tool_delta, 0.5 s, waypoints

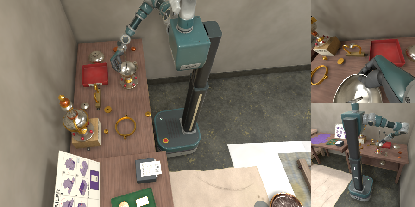R -263 1293 1061, 25 67 -70, -95 30 -6, 0, tips 15 40 124, 21 50 125, 3 52 125, -12 49 121, -27 49 109. Base. Camera 2165, 0 86 52, 100 0 0

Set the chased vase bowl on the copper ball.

R497501502500500500500t499500500i500499500m500499500r500500501l499501500 B500500500
